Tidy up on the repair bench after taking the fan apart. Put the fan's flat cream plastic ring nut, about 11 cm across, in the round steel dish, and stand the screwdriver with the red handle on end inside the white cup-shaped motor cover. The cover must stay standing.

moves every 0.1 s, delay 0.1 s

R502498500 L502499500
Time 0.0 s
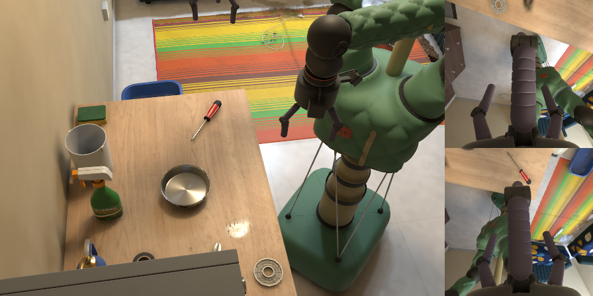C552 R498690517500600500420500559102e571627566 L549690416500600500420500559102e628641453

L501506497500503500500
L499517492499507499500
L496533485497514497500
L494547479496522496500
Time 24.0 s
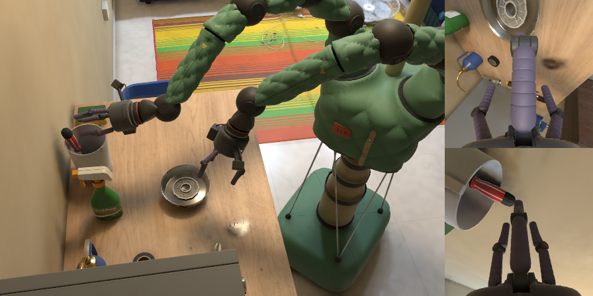C552 R409741466403522495493452413046e523679519 L498762436462588472570547554102e598666461

R518456501500501500540
R513465501500501500540
R509478501500500500526
R505488500500500500500
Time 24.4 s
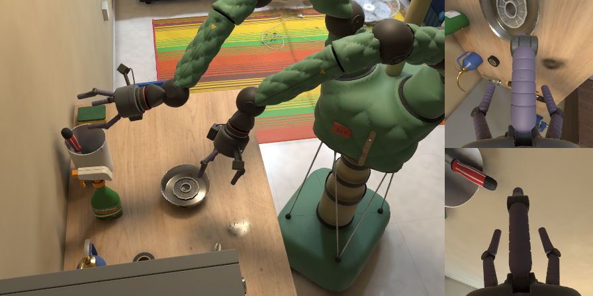C552 R413729466403523496493452413085e527670521 L498762436462588472570547554102e598666461

R503494500
hold
hold
hold
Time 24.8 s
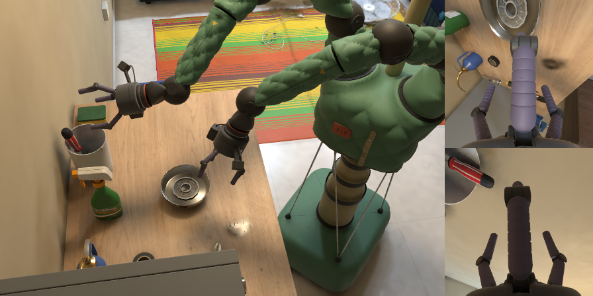C552 R414728466403523496493452413102e527669522 L498762436462588472570547554102e598666461

hold
hold
hold
hold
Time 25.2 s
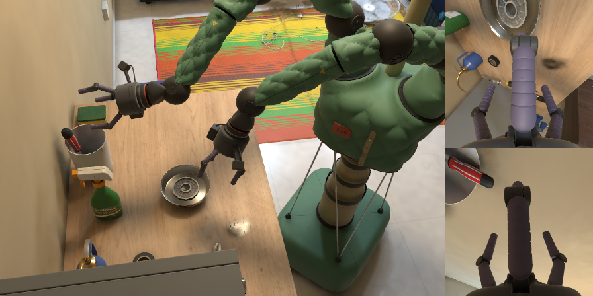C552 R414728466403523496493452413102e527669522 L498762436462588472570547554102e598666461

hold
hold
hold
hold
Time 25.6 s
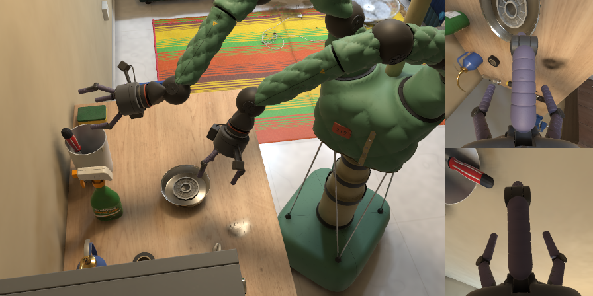C552 R414728466403523496493452413102e527669522 L498762436462588472570547554102e598666461

done
